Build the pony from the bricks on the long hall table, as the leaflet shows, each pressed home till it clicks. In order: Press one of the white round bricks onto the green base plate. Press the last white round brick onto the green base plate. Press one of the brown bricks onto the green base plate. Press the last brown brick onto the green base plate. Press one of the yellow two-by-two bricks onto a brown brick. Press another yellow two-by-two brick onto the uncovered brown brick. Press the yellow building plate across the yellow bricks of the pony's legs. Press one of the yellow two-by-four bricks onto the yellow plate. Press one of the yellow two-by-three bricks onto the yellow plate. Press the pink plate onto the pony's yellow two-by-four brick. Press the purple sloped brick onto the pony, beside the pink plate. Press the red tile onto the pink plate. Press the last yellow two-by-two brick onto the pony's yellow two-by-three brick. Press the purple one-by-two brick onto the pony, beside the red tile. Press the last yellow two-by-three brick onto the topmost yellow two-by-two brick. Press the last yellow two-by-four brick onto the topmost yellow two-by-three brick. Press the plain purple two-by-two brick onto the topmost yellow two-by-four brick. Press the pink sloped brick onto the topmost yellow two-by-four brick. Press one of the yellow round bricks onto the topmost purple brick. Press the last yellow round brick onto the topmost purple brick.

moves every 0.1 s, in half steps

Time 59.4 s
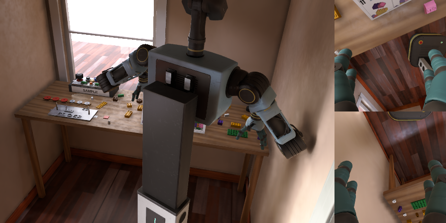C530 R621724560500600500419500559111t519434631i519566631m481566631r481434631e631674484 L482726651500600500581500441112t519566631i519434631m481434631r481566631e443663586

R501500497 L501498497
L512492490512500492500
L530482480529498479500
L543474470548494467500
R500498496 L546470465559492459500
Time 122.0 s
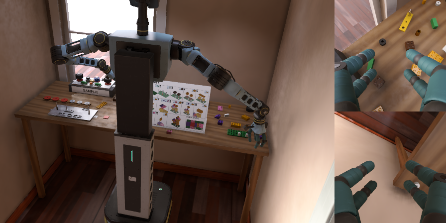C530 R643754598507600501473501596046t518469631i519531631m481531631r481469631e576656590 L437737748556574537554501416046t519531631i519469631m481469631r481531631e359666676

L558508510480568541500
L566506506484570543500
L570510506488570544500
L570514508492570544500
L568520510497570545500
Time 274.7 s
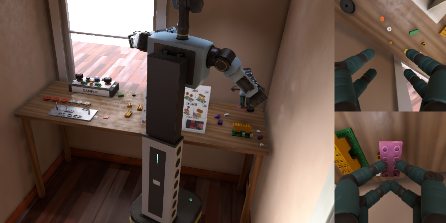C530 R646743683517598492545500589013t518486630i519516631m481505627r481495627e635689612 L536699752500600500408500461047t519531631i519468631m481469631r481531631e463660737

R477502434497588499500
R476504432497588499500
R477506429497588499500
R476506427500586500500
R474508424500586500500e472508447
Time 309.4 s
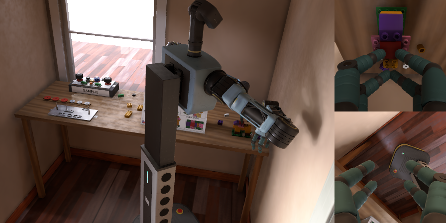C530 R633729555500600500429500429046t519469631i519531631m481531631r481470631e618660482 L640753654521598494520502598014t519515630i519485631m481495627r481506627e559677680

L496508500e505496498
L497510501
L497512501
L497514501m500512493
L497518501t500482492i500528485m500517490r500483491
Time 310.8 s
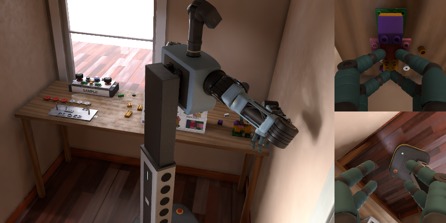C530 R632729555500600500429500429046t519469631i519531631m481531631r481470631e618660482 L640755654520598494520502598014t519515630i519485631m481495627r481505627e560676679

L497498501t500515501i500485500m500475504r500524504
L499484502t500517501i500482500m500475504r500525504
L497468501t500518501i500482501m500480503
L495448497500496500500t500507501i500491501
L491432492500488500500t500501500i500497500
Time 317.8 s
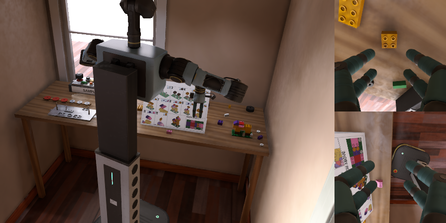C530 R561729632500600500483500401046t519469631i519531631m481531631r481470631e592659563 L451760734496599514404500472046t519531631i519469631m481469631r481531631e396674687

L501512497
L499502498500500500500
hold
hold
hold
L502518499t500498500i500503500m500504500r500497500
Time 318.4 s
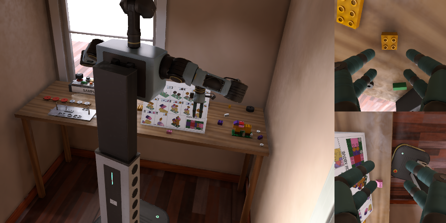C530 R561729632500600500483500401046t519469631i519531631m481531631r481470631e592659564 L451762734496599514404500472046t519531631i519469631m481469631r481531631e397675686

L503536501t500492499i500512498m500512498r500488498
L501548502502502499500t500497499i500505499m500505499r500495499
L499550503t500500501i500499500m500498500r500502500
L500544500t500503501i500495501r500505501
L498534501
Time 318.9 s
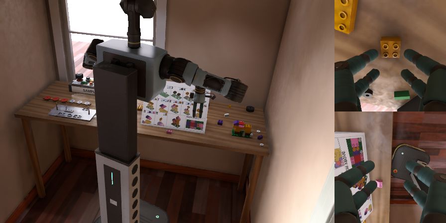C530 R561729632500600500483500401046t519469631i519531631m481531631r481470631e592659564 L451771735496599514404500473039t519529631i519473630m481473631r481527630e401679686

L499522498
L497514499
hold
hold
hold
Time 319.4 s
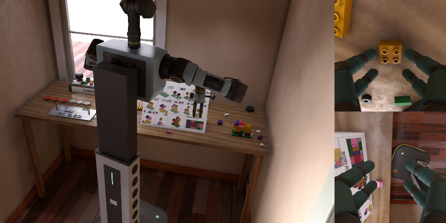C530 R561729632500600500483500401046t519469631i519531631m481531631r481470631e592659563 L451774735496599515404500473042t519529631i519471631m481471631r481528631e402680685

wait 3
Lt500494500i500506500m500506500r500494500
Lt500496499i500504499m500504499r500496499
Lt500486496i500521494m500521494r500479494
Lt500495500i500504500m500504500r500496500
Lt500502501i500497501m500502501r500498501
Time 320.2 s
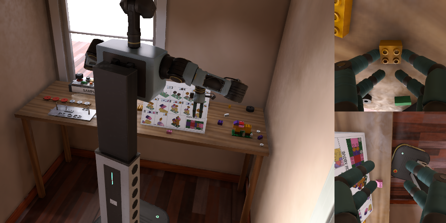C530 R561729632500600500483500401046t519469631i519531631m481531631r481470631e592659564 L451774735496599515404500473029t519523631i519478630m481483629r481517629e402680685

Lt500500501i500501501m500498502r500502502
Lt500486495i500522492m500519493r500481493
Lt500473488i500539479m500536479r500464479
Lt500468483i500544470m500539471r500461471
Lt500471485i500543472m500527480r500473480
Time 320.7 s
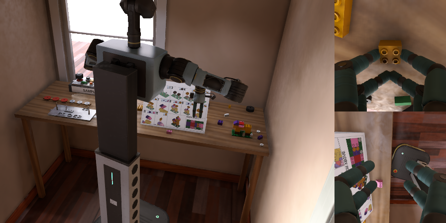C530 R561729632500600500483500401046t519469631i519531631m481531631r481470631e592659564 L451774735496599515404500473025t519520629i519479630m481495625r481505625e402680685

Lt500471486m500526481r500474481
Lt499472487i500542473m500526482r500474482
Li500542474m500525483r500475483
Lt500473487
Lt500473488i500541475m500525483
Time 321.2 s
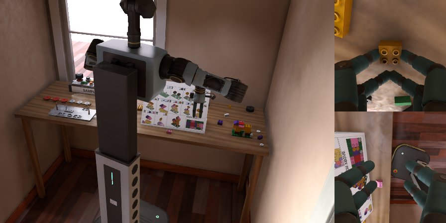C530 R561729632500600500483500401046t519469631i519531631m481531631r481470631e592659564 L451774735496599515404500473025t518520629i519479630m481495626r481505626e402680685

Lt500474488m500524483r500476483
hold
L499488498t500474489i500540477m500523485r500477485
L499470498
L497446499
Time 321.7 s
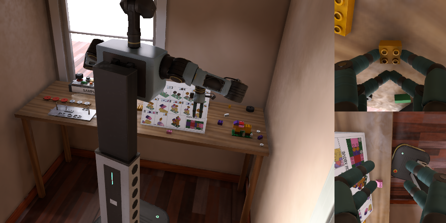C530 R561729632500600500483500401046t519469631i519531631m481531631r481470631e592659564 L451771735496599515404500473025t518520630i519479630m481495626r481505626e401679685

L497422499e468462511
L497400499t500475489i500538478m500522485r500478485
L499380498t500476490i500538479m500521486r500479486
L499370498i500537479
L499364498m500521487r500479487
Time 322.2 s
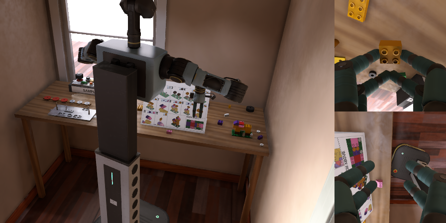C530 R561729632500600500483500401046t519469631i519531631m481531631r481470631e592660564 L451750735496599515404501473025t518520630i519479630m481495626r481505626e393671687

L499362498
L499362498
L499362498t501477491i499537480m500520487r500480487
L497362499
L497362499i499536481
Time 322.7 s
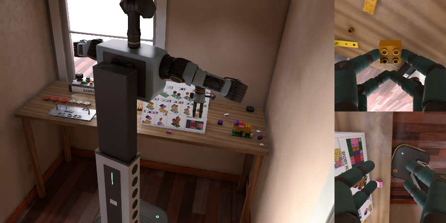C530 R561729632500600500483500401046t519469631i519531631m481531631r481470631e592660564 L451722735497599515404501473025t519521630i519479630m481495626r481505626e387661688

L497362499t500478491i499536481m500519488r500481488e496456511
L499374498i499535481
L499390498i499535481
L499418498
L499452498
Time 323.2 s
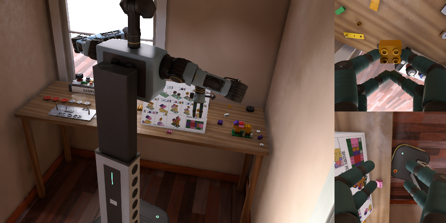C530 R561729632500600500483500401046t519469631i519531631m481531631r481470631e592660564 L451699735496599515404501473025t519521630i519479630m481495626r481505626e386654689

L499478498
hold
hold
hold
B500499499
B503495493
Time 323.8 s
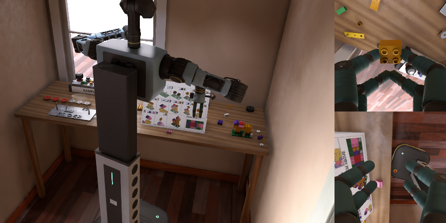C530 R561729632500600500483500401046t519469631i519531631m481531631r481470631e592660563 L451698736496599515404500473025t519521630i519479630m481495626r481505626e387653690

B508488481
B514479467
B519470455
B522462444
B525456436
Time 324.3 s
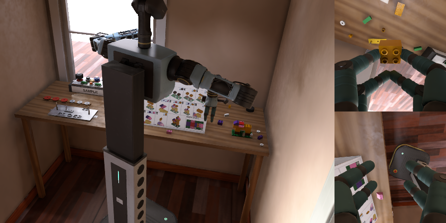C530 R581729620500600500470500405046t519469631i519531631m481531631r481470631e602659547 L486698737499599515401501486025t519521630i519479630m481495626r481505626e417653700

B527452430
B528450426
B528450425
B528452428
B526455433
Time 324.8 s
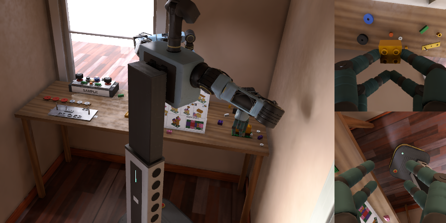C530 R616729585500600500445500416046t519469631i519531631m481531631r481470631e617659510 L557698724502599515401500514025t519521630i519479630m481495626r481505626e479653708

B523460440
B520466449
B516474461
B511482474
B505492487
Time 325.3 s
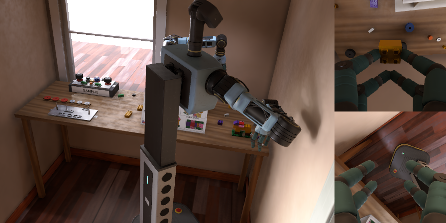C530 R633730558500600500431500427046t519469631i519531631m481531631r481470631e620659484 L599698705505599515405500531025t519521630i519479630m481495626r481505626e519653703

hold
hold
hold
hold
hold
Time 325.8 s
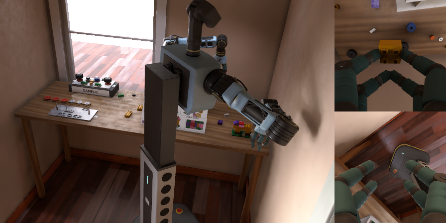C530 R632729558500600500431500428046t519469631i519531631m481531631r481470631e620660484 L599698706505599514405501531025t519521630i519479630m481495626r481505626e521653703

hold
hold
hold
L507508488500506500500
L523520474500512500500t499472487i500544471m500527480r500473480
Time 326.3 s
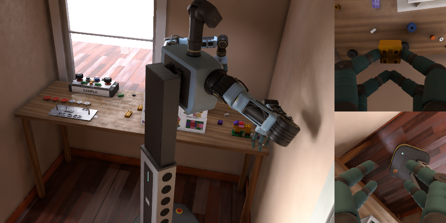C530 R633729558500600500431500428046t519469631i519531631m481531631r481470631e620659484 L600698705505599514405500532025t519521630i519479630m481495626r481505626e521653703

L545530452500524500500t499470486i500545469m500529478r500471478
L559536435500532500500t500470485i500546468m500529477r500471477
L574536418500544500500
L583534407500552500500
L590530402501558498500
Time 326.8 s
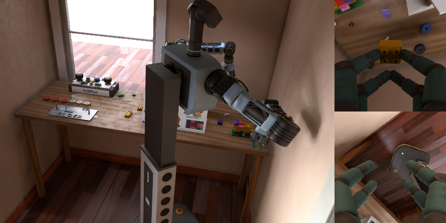C530 R633729558500600500431500428046t519469631i519531631m481531631r481470631e620660484 L610704694507599513414500550024t519520630i519480630m481495626r481505626e533659701

L592528399501562498500
L592530399499566497500
L592532399499570497500
L590540402499570497500e587512447
L587552405501570498500e584512441
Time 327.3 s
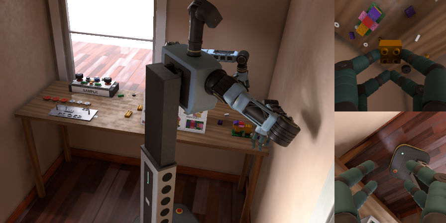C530 R633729558500600500431500428046t519469631i519531631m481531631r481470631e620660484 L632712672513599507449500586024t519520630i519480630m481495626r481505626e552663692

L580568412501570498500
L572584422501568498500
L562600435499566497500
L552612445499562497500
L539622458499556497500
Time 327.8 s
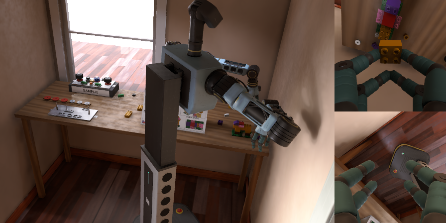C530 R633729558500600500431500428046t519469631i519531631m481531631r481470631e620659484 L646727657514599502489500599024t519520630i519480630m481495626r481505626e566668678

L527626470501550498500
L516618481501538498500
L506600490501526498500
L499564497
L497534501
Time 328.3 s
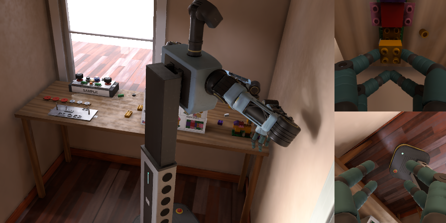C530 R633729558500600500431500428046t519469631i519531631m481531631r481470631e620659484 L651751651514599497519500598024t519520630i519480630m481495626r481505626e571675665

hold
hold
L496500502
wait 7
L496496502
hold
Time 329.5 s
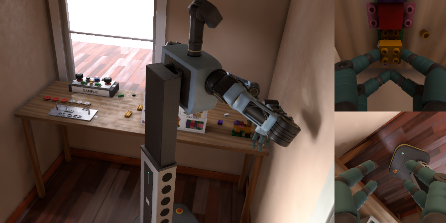C530 R633729558500600500431500428046t519469631i519531631m481531631r481470631e620659484 L652753652515599497520500598024t519520630i519480630m481495626r481505626e571675664

hold
L496498500
hold
hold
L496504500497502498500
L497508501495502497500
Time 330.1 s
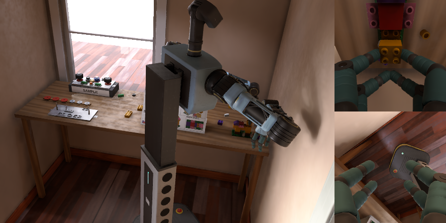C530 R633729558500600500431500428046t519469631i519531631m481531631r481470631e620659484 L651754651515599497520500598024t519520630i519480630m481495626r481505626e571675665

L497510501494502499500
L497508501
L498506499t500470486i500546467
L498506499
L497508501
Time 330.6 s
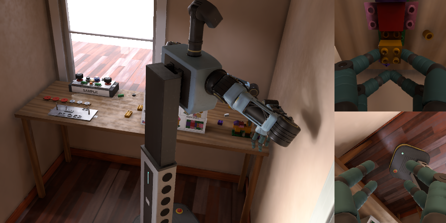C530 R633729558500600500431500428046t519469631i519531631m481531631r481470631e620659484 L652755651515599494521503598024t519520630i519480630m481495626r481505626e571676664

L497512501
L497516501
L497520501
L497520501
Lt499469484i500544470
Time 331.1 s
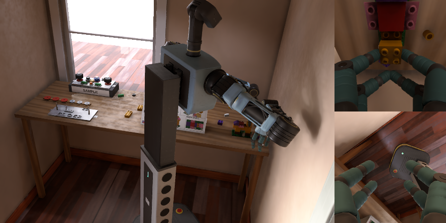C530 R633729557500600500431500428046t519469631i519531631m481531631r481470631e620659484 L652756651515599495521502598024t519521630i519480630m481495626r481505626e572676662

hold
hold
hold
L496510502499500497500
hold
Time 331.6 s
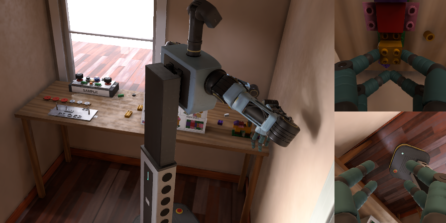C530 R633729558500600500431500428046t519469631i519531631m481531631r481470631e620660484 L652757651515599494521502598024t518520630i519480630m481495626r481505626e572676661

L497512501
L497508501
L497502501
L497498501
L497496501
L495494501
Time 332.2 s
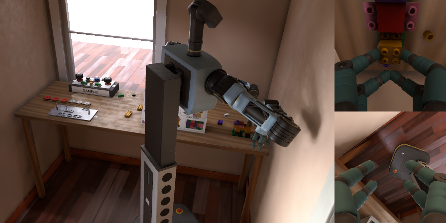C530 R633729558500600500431500428046t519469631i519531631m481531631r481470631e620660484 L652757651515599494521503598024t518520630i519480630m481495626r481505626e571676663

L490494501
L482494503
L474496505
L468498507
L464498509e476500537
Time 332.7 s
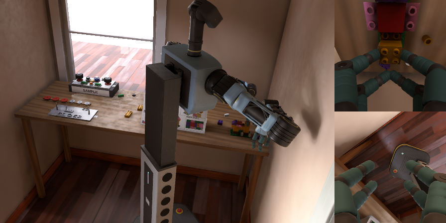C530 R633729558500600500431500428046t519469631i519531631m481531631r481470631e620659484 L649756652516599494521502598024t518520630i519480630m481495626r481505626e568677667

L464498509
L463498508
L466498506
L474500505
L482500503
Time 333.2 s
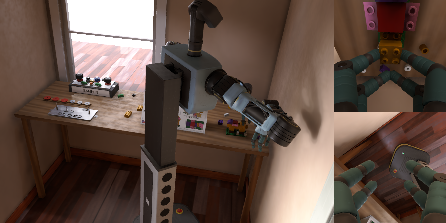C530 R633729558500600500431500428046t519469631i519531631m481531631r481470631e620659484 L642756653516599494521502598024t518520630i519480630m481495626r481505626e563678674

L489504503
L493506500
L496508500
hold
hold
hold
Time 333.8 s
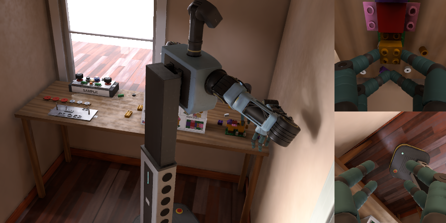C530 R633729558500600500431500428046t519469631i519531631m481531631r481470631e620659484 L641757654516599494521502598024t518520630i519480630m481495626r481505626e562678675

R499506495503526502500 Lt500483494i500526489m500516490r500484490
R497514489507554504500 L497502501t501500500i500499500m500501500r500501500
R496518484510574506500 Lt500502500i500498500m500498500r500502500
R494518483510582506500 L497500501t500504500i500496500m500496500r500504500
R497518482511586504500 Lt500510500i500490500m500483502r500516502
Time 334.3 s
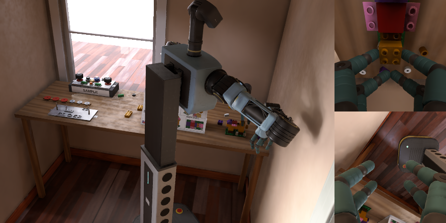C530 R633732556498600505410500455046t519469631i519531631m481531631r481470631e617657481 L641757654515599494521502598030t518523630i519477631m481493627r481508627e562678674

R496516484512586503500 L497494501t500512500i500489500m500481503r500519503
R495516485513586501500 L497480501t500507501i500494500m500482503r500518503
R495514485513584501500 L497462501t500501501m500488502r500512502
R493514484514584499500 L497442501
R494514487513584498500 L497428501m500496501r500504501
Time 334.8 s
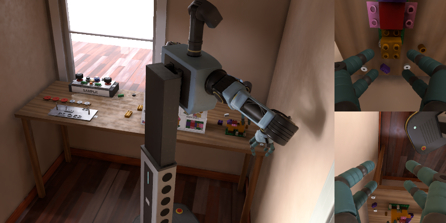C530 R633736553503599514401500515046t519469631i519531631m481531631r481470631e613652476 L641752654516599494521502598048t518532631i519468631m481472630r481529630e561676677

R494514487512586495500 L497424501
R493514489513586494500 L497432501
R493514489511586493500 L497454501
R493512489511586493500 Lm500499500
R494512490511586490500 L497490501
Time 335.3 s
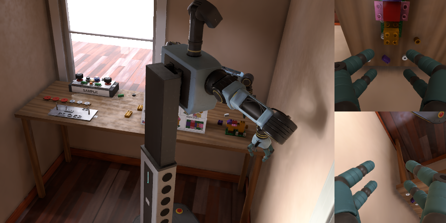C530 R632739550516597517427500569046t519469631i519531631m481531631r481470631e611650474 L641740654516599494521502598047t518531631i519468631m481470631r481530631e561673680

R493514489509586489500
R493514491507586488500
R493514491505586487500
R494512490504586486500
R494512490502586485500
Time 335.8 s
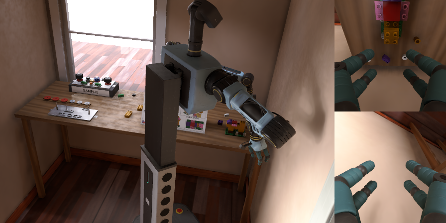C530 R632742547532595507479500598046t519469631i519531631m481531631r481470631e611656475 L641740654516599494521502598047t518531631i519468631m481469631r481530631e561672680

R496514491499586486500
R495514492499586486500e512568535
R495514492497586486500
R495514492497586486500
R494514490494584487500
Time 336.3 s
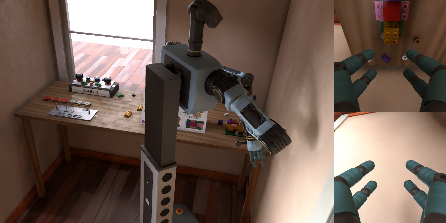C530 R632745545538591484539500592046t519469631i519531631m481531631r481470631e613669482 L641740654516599494521502598047t518531631i519468631m481469631r481530631e561672680

R494516490493584489500
R495516488490584489500
R497518489489586491500
R498518487489586491500
R498518487488580493500
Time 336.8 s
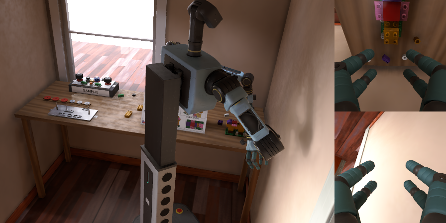C530 R631748542526587458585500553046t519469631i519531631m481531631r481470631e612682491 L641740654516599494521502598047t518531631i519468631m481469631r481530631e561672680

R497514489491558495500
hold
hold
hold
hold
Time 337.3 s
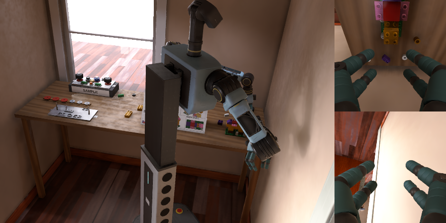C530 R631750540516585449595500530046t519469631i519531631m481531631r481470631e612686495 L641740654516599494521502598047t518531631i519468631m481469631r481530631e561672680

B500501501
B503508508
B508520521
B514534535
B518545547
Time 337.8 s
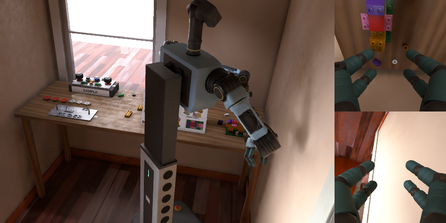C530 R632751549518585451594500534046t519469631i519531631m481531631r481470631e615686509 L637739663516599496517502599047t518531631i519468631m481469631r481530631e553673691

B520551554
B520553555
B518549551
B516541544
B512530532
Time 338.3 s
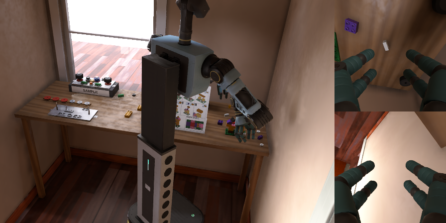C530 R630750601528584454586500552046t519469631i519531631m481531631r481470631e622686554 L613740713517599497497503600047t518531631i519468631m481469631r481530631e526672721

B506517518
hold
hold
hold
hold
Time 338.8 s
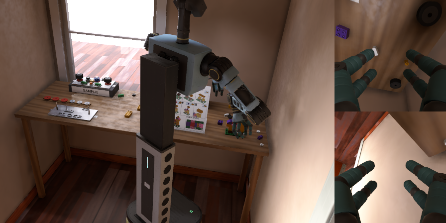C530 R628750610530585456583500556046t519469631i519531631m481531631r481470631e622686561 L606740721517599499493502600047t518531631i519468631m481469631r481530631e521672725

hold
hold
hold
hold
hold
